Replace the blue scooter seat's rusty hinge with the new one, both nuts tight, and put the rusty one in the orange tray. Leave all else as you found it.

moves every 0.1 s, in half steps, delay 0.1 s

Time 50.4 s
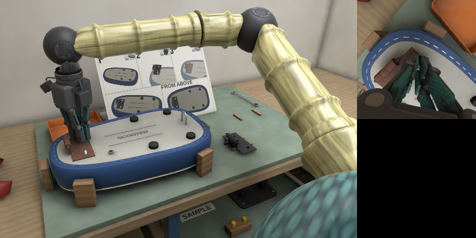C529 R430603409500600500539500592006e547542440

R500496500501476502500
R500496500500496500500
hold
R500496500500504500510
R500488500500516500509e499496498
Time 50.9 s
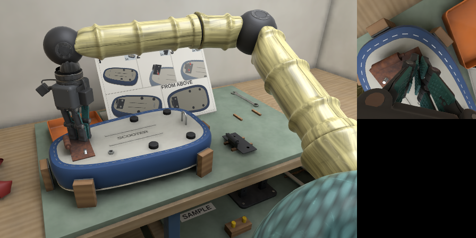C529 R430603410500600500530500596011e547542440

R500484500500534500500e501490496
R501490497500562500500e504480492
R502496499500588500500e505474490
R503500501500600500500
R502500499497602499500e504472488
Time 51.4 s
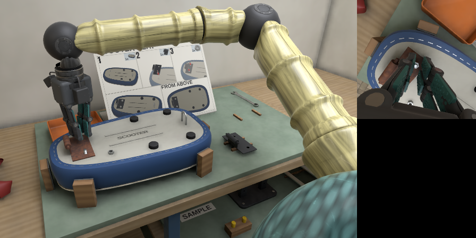C529 R430601410500600500581500558015e548536438

R501498497497602499500
R500500500500602500500e501470485
R499500498500602500500
R499498498500604500500e501468483
R500498500500606500500
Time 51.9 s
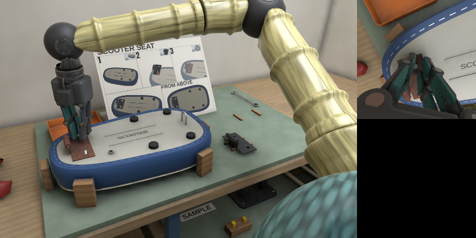C529 R430601410500600500594500465015e548528434

R500500500498606501500e500466481
R499498498498606501500e499468479
R499500498500606500500
R499498498499608498500e497460473
R502498499497608499500
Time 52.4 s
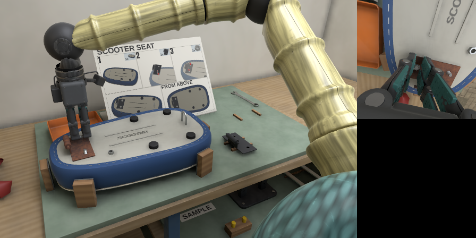C529 R430600410500600500519500402015e548518427

R500500500498606501500e496460470
R500498500500606500500
R499498498499608498500e493454460
R499498498500612500500e490456459
R500500500500612500500
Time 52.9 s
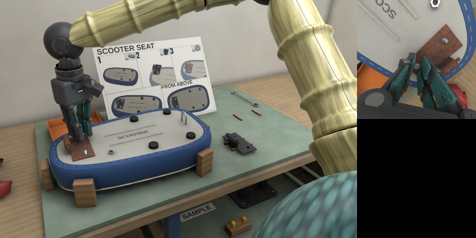C529 R430601410500600500425500434015e546506417

R502498499500612500500e487450449
R499498498498614501500
R499500498498616501500e479450437
R497500499499616498500
R497500497499610498500e470456430
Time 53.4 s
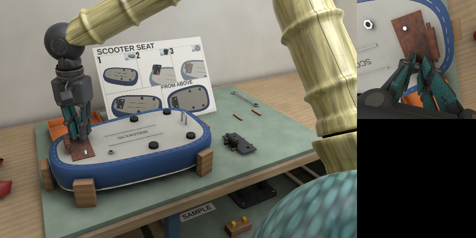C529 R430601410500600500407500536015e540492401

R497506497500584500500
R500512500500552500500
R500510500500524500500
hold
R500500500
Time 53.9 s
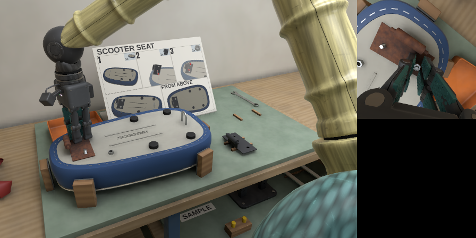C529 R430603410500600500432500574015e535487392

hold
R500500500500500500485
hold
hold
hold
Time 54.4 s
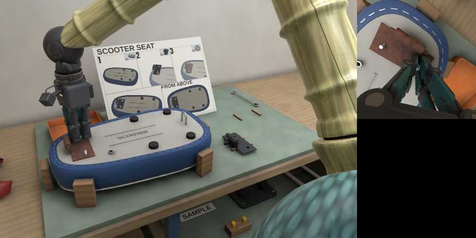C529 R430603410500600500432500573006e535487392

R500500500500492500500e506506511
R500498500500452500500e517522539
R500498500500408500500
R500498500501388502500e528544571
R500498500501386502500e527550573
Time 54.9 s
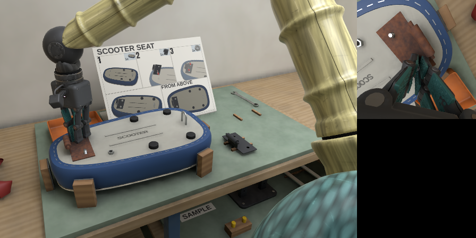C529 R430603410500600500403500524006e540494403

R500498500501386502500e523552568
R500498500500386500500e521554563
R500498500500386500500
R500498500501388502500e515552552
R500498500501390502500
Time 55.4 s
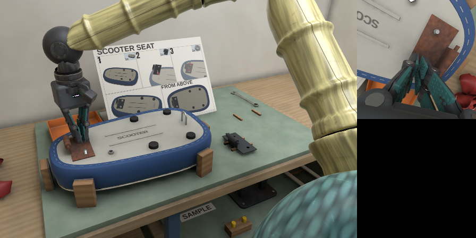C529 R430603410500600500434500425006e545508419

R500498500500390500500e510548541
R500498500500390500500
R500496500500392500500e508544535
R500496500501392502500
R500496500501392502500e505542528
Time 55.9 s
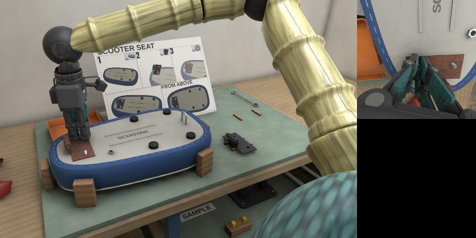C529 R430603410500600500531500405006e547520429

R500496500503394501500
R500496500501396502500e501536523
R500496500500396500500
R500496500502396499500e500534519
R500496500503396501500
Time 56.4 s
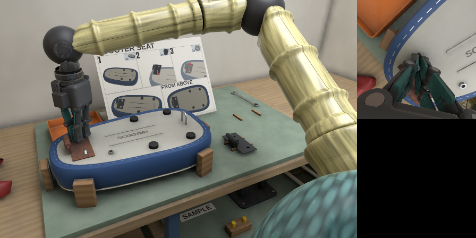C529 R430603410500600500597500476006e547530435

R500496500501396502500e501532516
R500496500501396502500
R500496500503396501500e499530515
R500496500503396501500
R500496500500398500500e497528511
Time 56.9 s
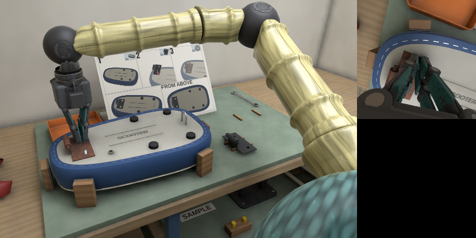C529 R430603409500600500573500568006e547539439

R500496500502398499500
R500496500502428499500
R500496500500470500500
hold
hold
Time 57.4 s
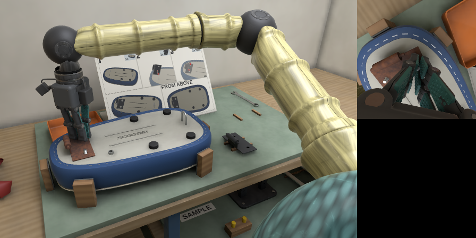C529 R430603409500600500529500596006e547542440

R500488500500518500510e502496499
R500482500500538500509e503488495
R503482501500566500500e506478492
R504496499500592500500e505474490
R502502499500602500500
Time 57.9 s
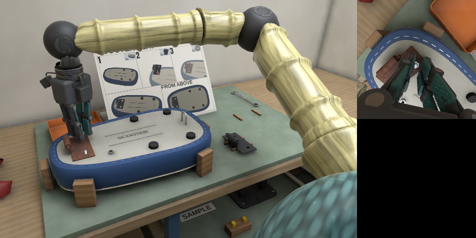C529 R430600410500600500570500572015e548538439

R502500499500602500500e502472487
R501498497500602500500
R499500498498602501500e501470485
R499498498498602501500
R500498500500604500500e501468483
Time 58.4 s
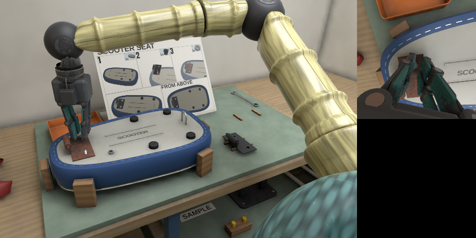C529 R430600410499600500598501482015e549530435

R500498500499606498500
R500500500498606501500e500468481
R499500498498606501500
R499500498500606500500e498462475
R500498500500606500500
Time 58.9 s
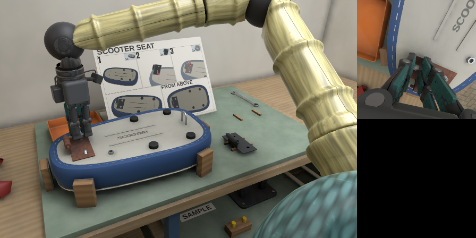C529 R430600410500600500537500407015e548520429

R500498500498606501500e497460472
R500498500498606501500e494462470
R500500500499608498500
R499500498499610498500e491454461
R499498498500610500500
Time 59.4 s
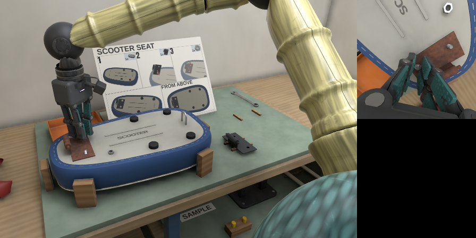C529 R430600410500600500439500421015e546508420

R500498500498612501500e491454454
R500498500498612501500e490454451
R500498500500614500500e486452446
R499500498499616498500
R499500496499618498500e475450430
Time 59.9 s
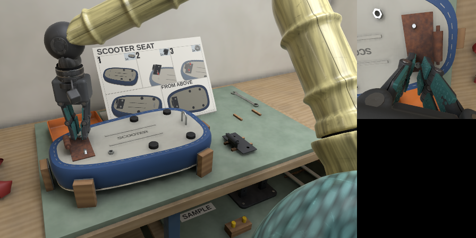C529 R431600410500600500401500517015e542495405

R497500497500610500500
R497506499500580500500
R497512499500548500500e482486472
R498510501500522500500
hold
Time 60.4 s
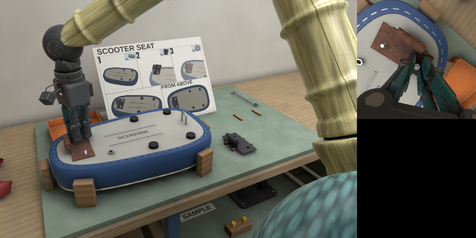C529 R430602410500600500432500573015e536488394

hold
hold
hold
R500500500500500500485
hold
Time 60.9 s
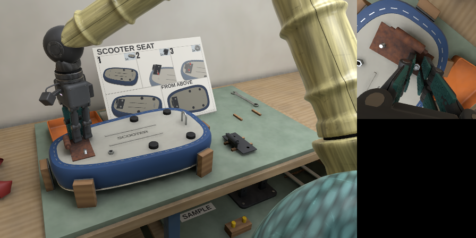C529 R430602410500600500432500573010e536488394

hold
hold
hold
R500500500500470500500
R500498500501422502500e522530552
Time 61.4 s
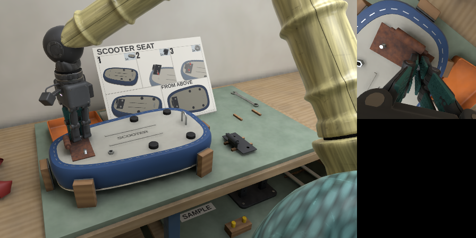C529 R430602410500600500426500567006e537489395

R500498500501394502500e528544571
R500498500501386502500
R500498500501386502500e525552568
R500498500500386500500
R500498500500386500500e518552559
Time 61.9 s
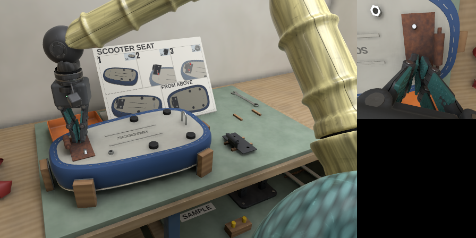C529 R430602410500600500405500468006e543501412

R500498500501386502500
R500498500501388502500e514550548
R500498500503390501500
R500498500502392499500e509548539
R500498500502392499500
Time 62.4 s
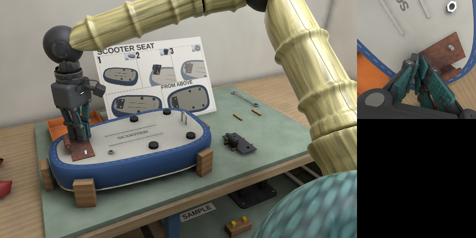C529 R430602410500600500482500402006e546515425

R501498502501392502500e506542532
R500498500501392502500
R500496500500392500500e503540527
R500496500502394499500
R500496500503396501500e503536520
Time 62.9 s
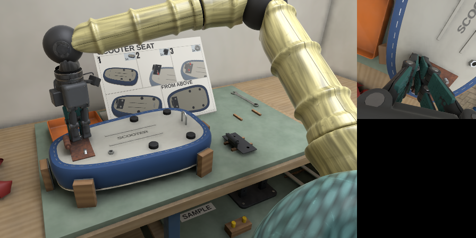C529 R430602410500600500575500434006e547526432

R500496500501396502500
R500496500500396500500e502532518
R500496500503396501500
R500496500503396501500e501530516
R500496500502398499500
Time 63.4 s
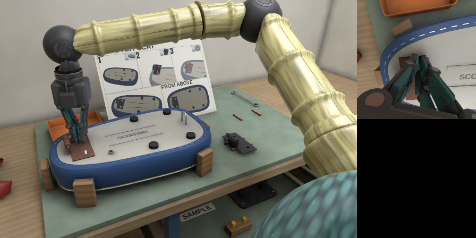C529 R430602409500600500596500527006e547535437

R500496500502398499500e498530513
R500496500501396502500
R500496500500396500500e499526511
R500496500502412499500
R500496500503454501500
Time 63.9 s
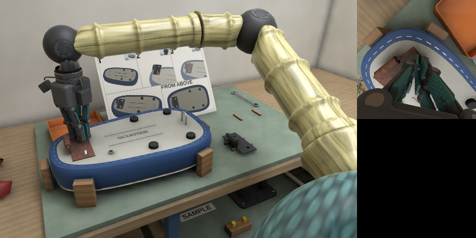C529 R430602409500600500535500594006e547542440

R500496500501486502500
R500496500500498500500
hold
R500494500500508500510
R500486500500524500509
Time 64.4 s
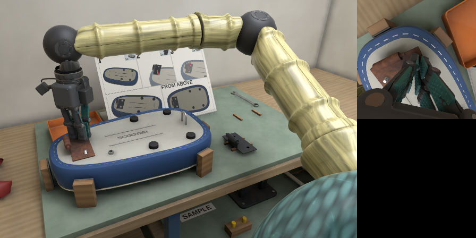C529 R430602409500600500531500595006e547542441

R502482499500546500500e503486495
R502490499500574500500e504482492
R503500501500594500500e505476490
R502500499500602500500
R501498497500602500500e502470487
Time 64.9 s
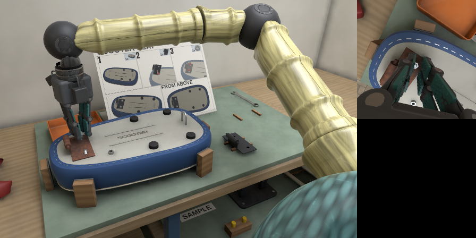C529 R430600410500600500586500552015e548536438

R501498497500602500500
R500500500498602501500e502472487
R500500500498602501500
R499500498498604501500e501468483
R499498498499606498500
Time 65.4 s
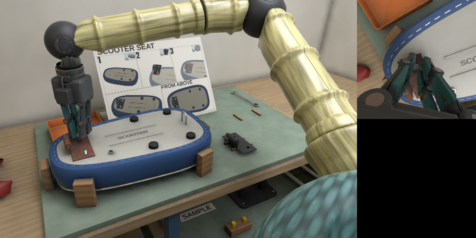C529 R430600410500600500591500457015e549528434

R500498500499606498500e499466479
R499498498500606500500
R500500500498606501500e501464477
R500498500498608501500e501464477
R500500500500608500500
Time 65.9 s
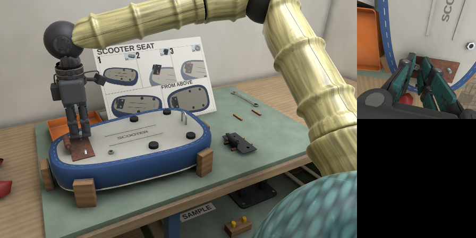C529 R430600410500600500511500401015e548518427

R499500498500606500500e496456468
R501498497500608500500
R502498499497610499500e493456460
R499498498497610499500e490458459
R499500498500610500500e489454453
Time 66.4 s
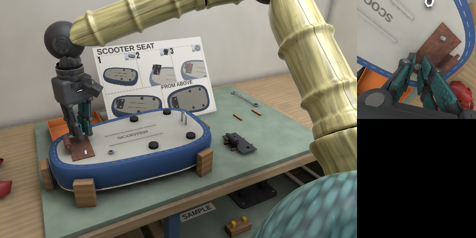C529 R431600410500600499420500440015e546505417

R499498498500612500500
R499498498500616500500e483450442
R499498498500618500500
R497500499498618501500e475452430
R497502497498602501500
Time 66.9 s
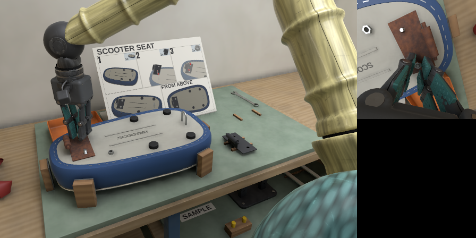C529 R430600410500600500411500545015e540491400

R497510499500570500500e477476457
R500512500500538500500
R500508500500516500500
hold
hold
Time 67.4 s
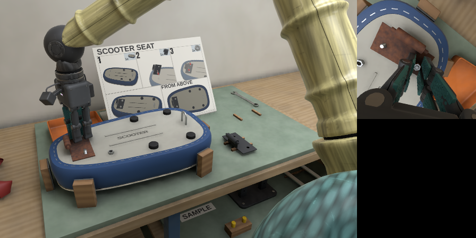C529 R430602410500600500432500574015e537488394

hold
R500500500500500500485
hold
hold
hold
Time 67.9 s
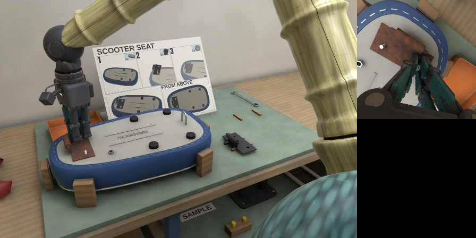C529 R430602410500600500432500574007e537488394

R502500499500476500500
R502498499500432500500e518528547
R502498499500398500500e525544568
R500498500500386500500e524550572
R500498500502386499500e521552569
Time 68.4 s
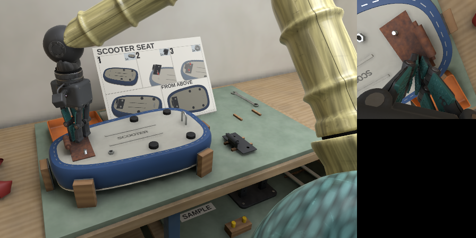C529 R430602410500600500401500515006e541496406

R500498500500386500500
R500498500500386500500e517552558
R500498500501386502500
R500498500501388502500e514550548
R500498500501390502500
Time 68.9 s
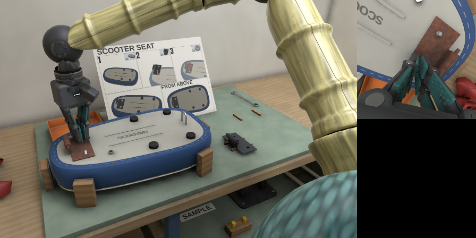C529 R430602410500600500449500414006e546510421

R502498499500390500500e509546539
R502498499502392499500
R502498499501392502500e506544532
R500496500501392502500
R500496500500392500500e503542527
